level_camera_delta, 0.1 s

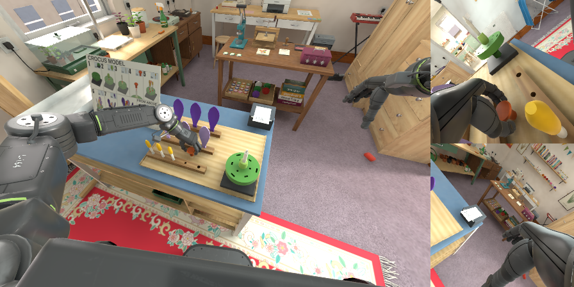R 357 258 307, 0 100 0, 12 0 99, 81, tips 13 -10 103, 18 89 104, 3 90 105, -11 90 102, -24 88 86. L -107 549 392, -1 100 -1, -98 0 22, 35, tips 13 -16 104, 20 -64 106, 5 -64 106, -8 -34 55, -18 -33 49. Base. Head 7 52. Camera 590, 0 79 62, 100 0 0

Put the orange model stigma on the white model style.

L500498500500500500491t500496500i500506500m500506500r499500500l500500501 B500500500
